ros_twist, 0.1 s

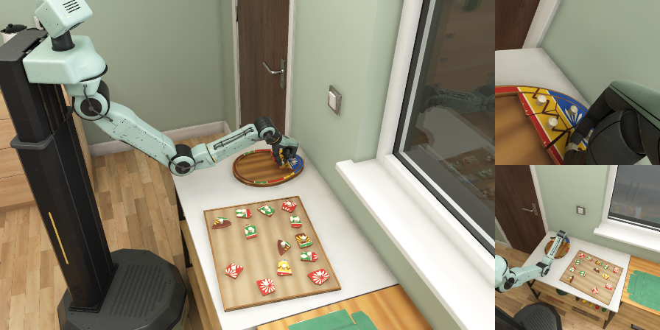R 712 313 796, -1 0 -100, 70 71 0, 2, tips 19 41 148, 21 70 150, 8 54 75, -13 51 67. Base. Camera 762 -1345 2025, -10 79 -60, 99 11 -2

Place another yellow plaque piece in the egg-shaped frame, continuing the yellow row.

twist: {linear: {x: 0.003, y: 0.005, z: -0.017}, angular: {x: 0.00, y: 0.00, z: 0.00}}
gripper: {position: 0.000}
thumb: {thumb_x: 0.000, thumb_y: 0.000, thumb_z: 0.000}
index: {index_x: 0.000, index_y: 0.000, index_z: 0.000}
middle: {middle_x: 0.000, middle_y: 0.000, middle_z: 0.000}
ring: {ring_x: 0.000, ring_y: 0.000, ring_z: 0.000}
cmd_vel: {linear: {x: 0.000, y: 0.000}, angular: {z: 0.00}}
